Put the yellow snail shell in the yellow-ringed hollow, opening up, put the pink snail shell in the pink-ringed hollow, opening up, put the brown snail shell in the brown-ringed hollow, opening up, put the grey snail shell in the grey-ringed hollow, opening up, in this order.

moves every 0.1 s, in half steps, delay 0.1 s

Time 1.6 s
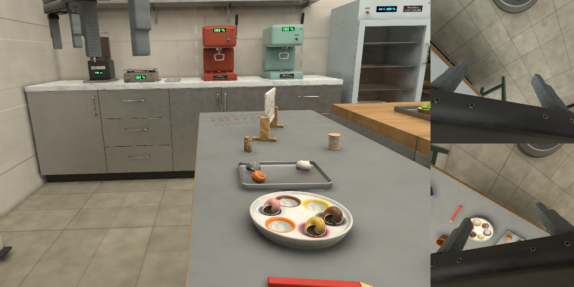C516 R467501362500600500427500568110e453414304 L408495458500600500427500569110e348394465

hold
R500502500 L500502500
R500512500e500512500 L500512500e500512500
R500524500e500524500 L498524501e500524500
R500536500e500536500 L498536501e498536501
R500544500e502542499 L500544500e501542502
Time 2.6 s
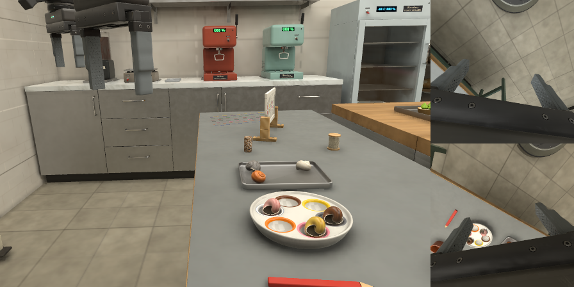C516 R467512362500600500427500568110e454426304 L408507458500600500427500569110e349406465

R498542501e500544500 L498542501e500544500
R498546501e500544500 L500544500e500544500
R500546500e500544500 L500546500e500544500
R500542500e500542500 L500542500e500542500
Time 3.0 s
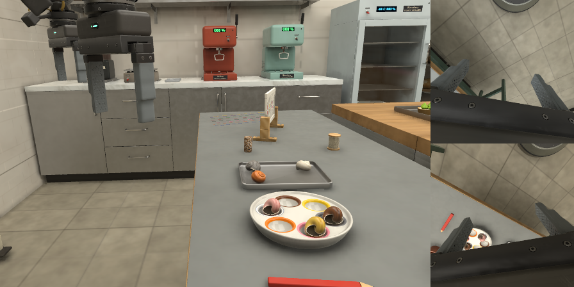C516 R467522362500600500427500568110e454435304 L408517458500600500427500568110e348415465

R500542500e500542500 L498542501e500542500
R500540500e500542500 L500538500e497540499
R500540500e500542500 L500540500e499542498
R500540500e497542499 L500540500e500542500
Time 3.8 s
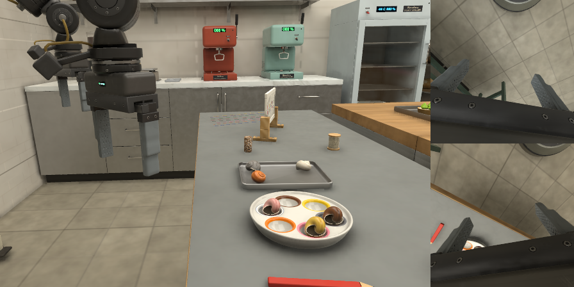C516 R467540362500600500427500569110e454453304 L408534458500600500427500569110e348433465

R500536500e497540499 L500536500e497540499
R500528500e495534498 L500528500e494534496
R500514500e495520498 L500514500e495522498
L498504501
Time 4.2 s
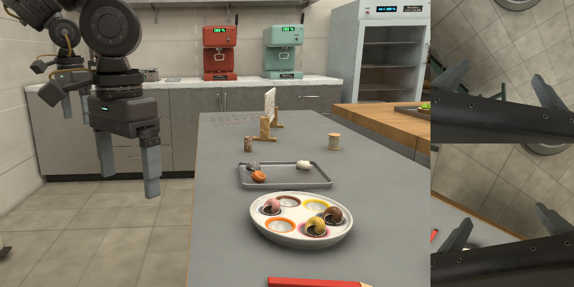C516 R467547362500600500427500568110e453461304 L408541458500600500427500569110e348441465

hold
hold
hold
hold
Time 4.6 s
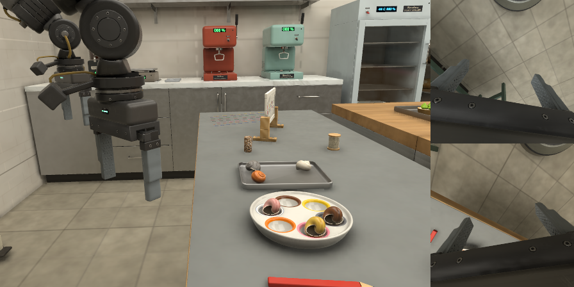C516 R467548362500600500427500569110e453461304 L408542459500600500427500568110e348442465

R521498497500486500493e496490506
R548496495500472500500e496480515
R576494493500456500500e502484523
R596496493500446500500e512492530
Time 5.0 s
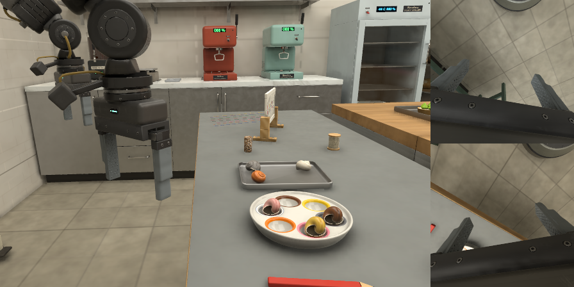C516 R470548361500600500423500564110e452460305 L408542458500600500427500568110e348442465

R606498491499440498493
R608498490501438497500
R608502490501438497493
R606506491499440498500e530508555
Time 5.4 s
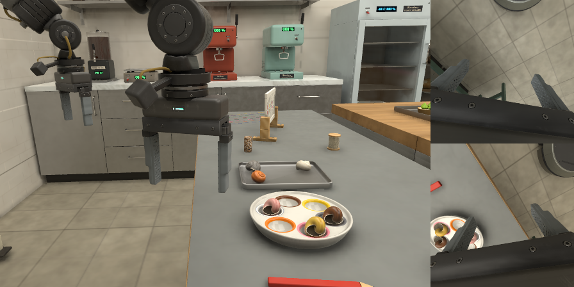C516 R490547360499600500405499530096e455458313 L408542458500600500427500569110e348442465

R606512491499440498493e532512564
R606516491499440498500
R606518491501438497493
R604518491501440497500
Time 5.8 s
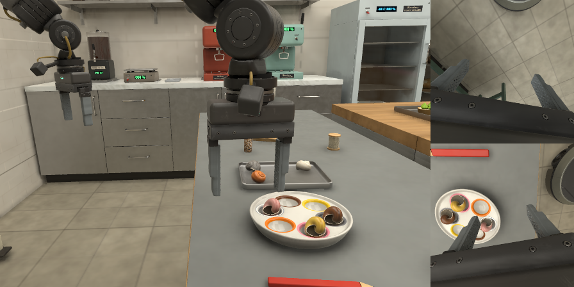C516 R514549357499600500402499482082e462460326 L408543458500600500427500569110e348442465

R593518492501446497493
R579518494499456498500
R545512497499474498493
R515504500
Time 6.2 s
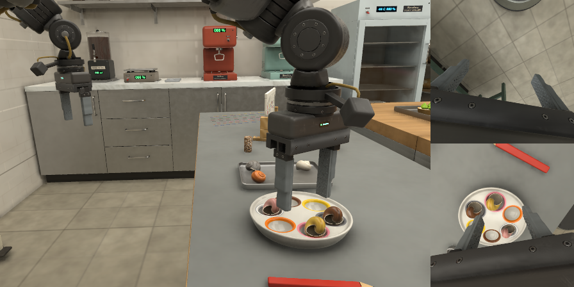C516 R533553356499600500416499446068e469468342 L408542458500600500427500569110e348442465

R500498500501498497493
hold
R500500500500500500493
hold
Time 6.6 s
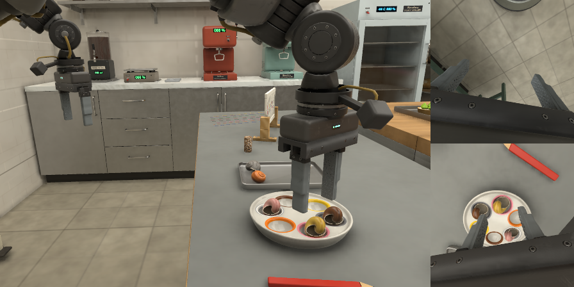C516 R535553356500600500418500442054e470469343 L408542458500600500427500569110e348442465

R500502500500500500492
hold
R498498501
R498518501500504500500
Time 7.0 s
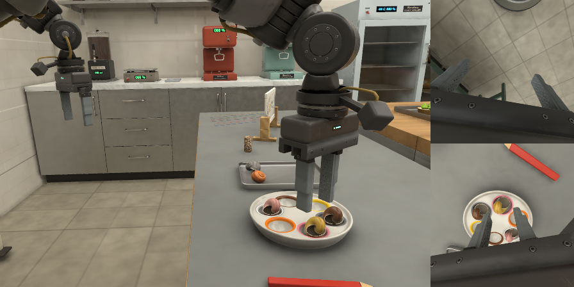C516 R535553356500600500418500442039e470469343 L408543459500600500427500568110e348442465

R499552503500506500500
R500564500500506500500
R500544500500504500500
R500516500
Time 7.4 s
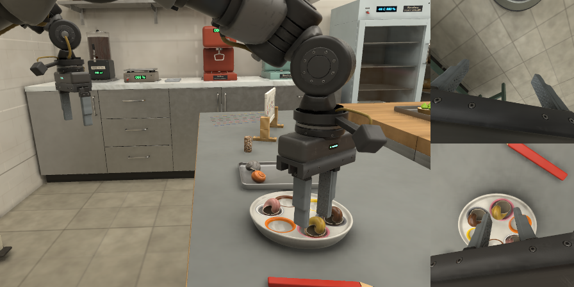C516 R535561356500600500417500445039e472473342 L408543459500600500427500568110e348442465

R498504501
hold
hold
R500502500500500500497
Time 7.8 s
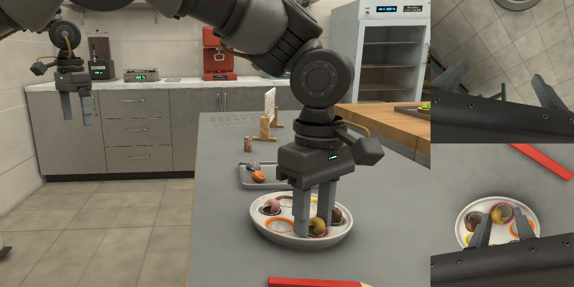C516 R535564356500600500416500446039e472474342 L408542459500600500427500569110e348442465

hold
hold
R500500500500500500496
hold
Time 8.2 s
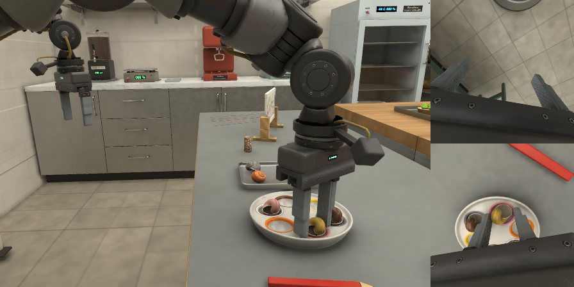C516 R535564356500600500416500446039e472474342 L408542458500600500427500569110e348442465

hold
R500500500500500500497
hold
hold
R500500500500500500496
R500500500500500500508
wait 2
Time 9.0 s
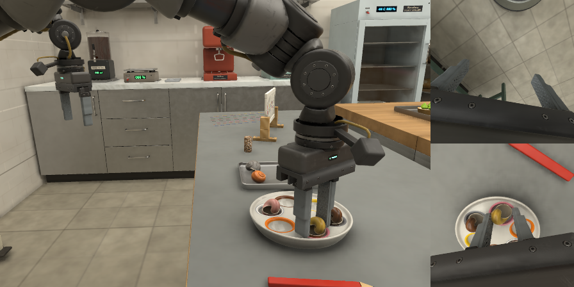C516 R535564356500600500416500446035e472474342 L408542458500600500427500568110e348442465

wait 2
R500480500
R501458502500498500500
R502446508500484500500
R503448516500468500500
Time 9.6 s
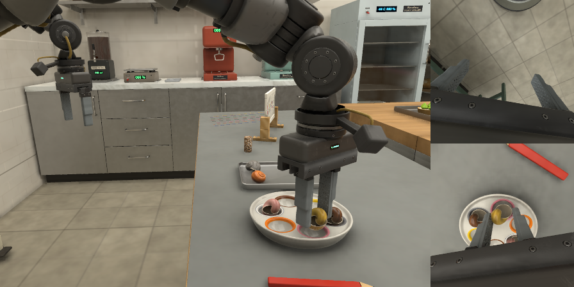C516 R536558356500600500417500444035e471472342 L408543458500600500427500569110e348442465

R508464527500452500500
R512484532500440500500
R514498535500432500500
R514500535500432500500
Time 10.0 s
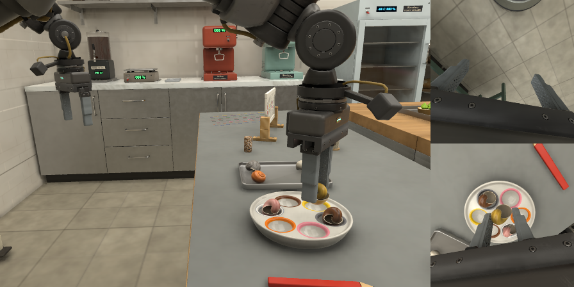C516 R537552362500600500442500418035e470469349 L408542459500600500427500568110e348442465

R512498536499432498500
R512498536501432497500
R512500536502432499500
R512504534500434500500
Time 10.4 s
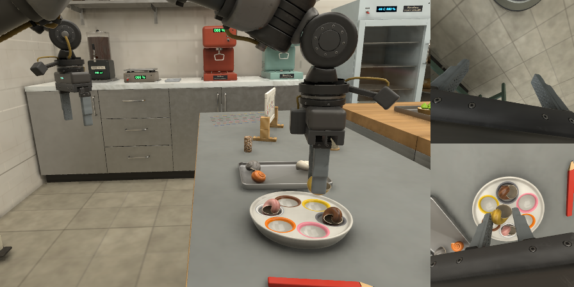C516 R540552369500600500488500401035e470470356 L408542459500600500427500569110e348442465

R512506532500440500500
R509504524500452500500
R505502515502472499500
hold
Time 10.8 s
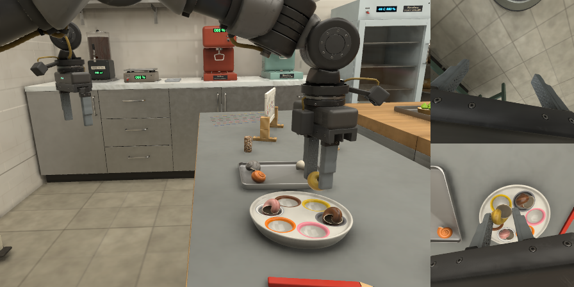C516 R542553375500600500527500404035e471473361 L408543459500600500427500569110e348442465

hold
R500498500500500500500
hold
hold
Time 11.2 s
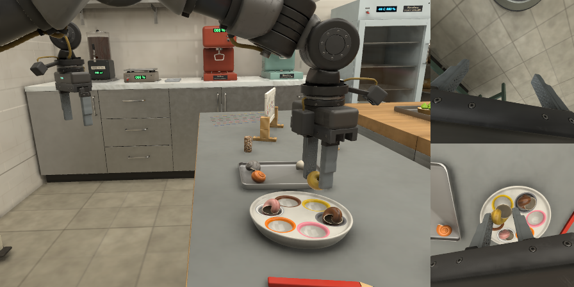C516 R542553375500600500529500404035e471473361 L408542458500600500427500569110e348442465

hold
R499532498
R499562498
R499560498
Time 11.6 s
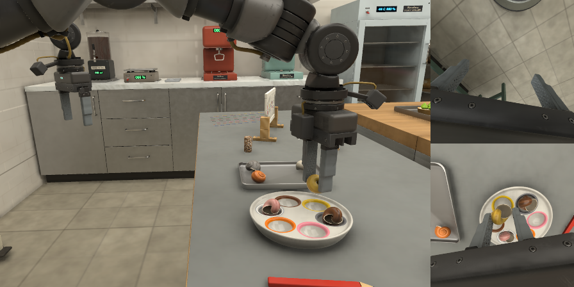C516 R542555375500600500529500404035e471474361 L408542458500600500427500568110e348442465

R500532500
hold
R498500501500500500510
R500500500500500500505
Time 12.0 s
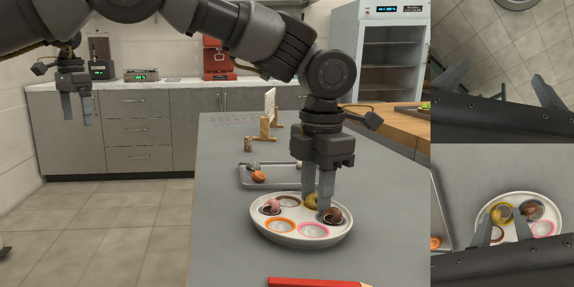C516 R542563375500600500529500404035e473478361 L408542458500600500427500569110e348442465

hold
hold
R500498500
hold
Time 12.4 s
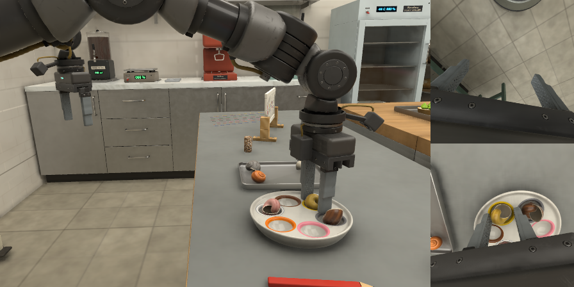C516 R542564375500600500529500404040e473478361 L408543458500600500427500568110e348442465

hold
hold
R500478500
R496456500500502500504
R480444496500510500500
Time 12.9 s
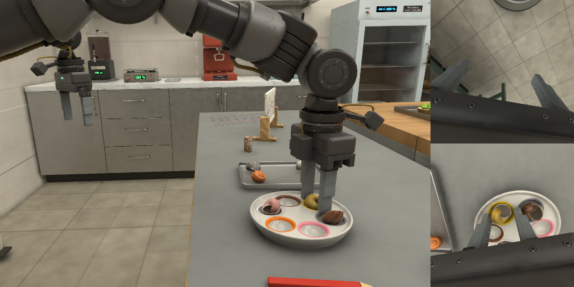C516 R542562375500600500529500404040e472477361 L408543458500600500427500568110e348442465

R461448492500522500500
R440466488500536500500e472436462
R423486487500546500500e474444444
R424502484498546501500e480462434
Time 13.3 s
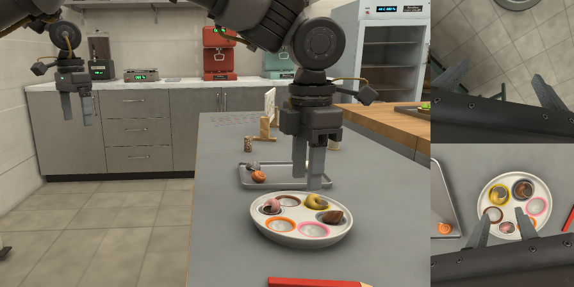C516 R535552374500600501514501401044e468466357 L408542459500600500427500568110e348442465

R436506486498538501500e489480439
R464504493499522503500e496494462
R486502498
hold
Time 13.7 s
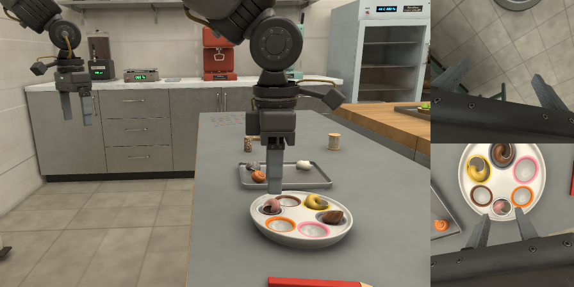C516 R523553371500600500488500401044e465460345 L408542458500600500427500569110e348442465

hold
hold
R500508500500508500500
R498516501500518500500
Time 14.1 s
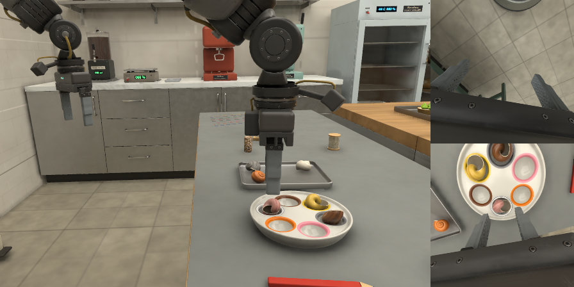C516 R523553371500600500488500401044e465461345 L408543459500600500427500568110e348442465

R499522503500524500500
R499524503500526500500
R500532500500518500500
R500536500
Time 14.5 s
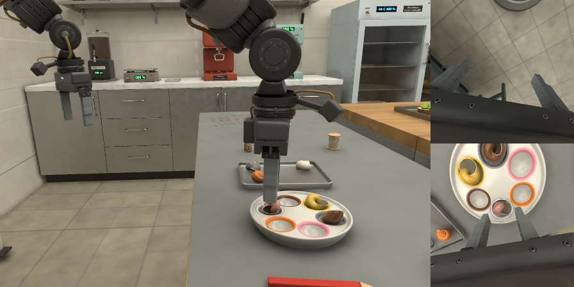C516 R523557371500600500473500404044e467463344 L408543458500600500427500569110e348442465

R500530500
R500520500
R498510501
hold
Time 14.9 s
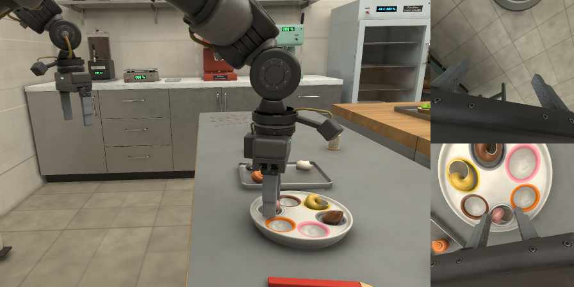C516 R523563371499600500470500405044e469467344 L408543458500600500427500569110e348442465

hold
hold
R500500500500500500497
hold
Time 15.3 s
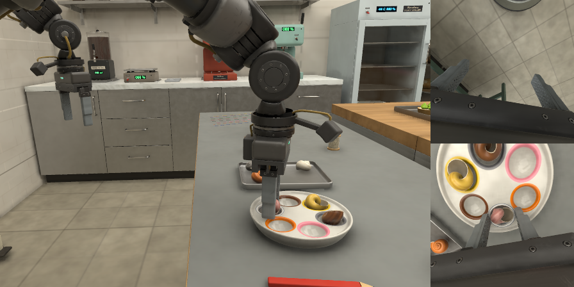C516 R523564371500600500470500405044e469467344 L408542458500600500427500569110e348442465

hold
R500500500499500498497
hold
R500500500500500500497
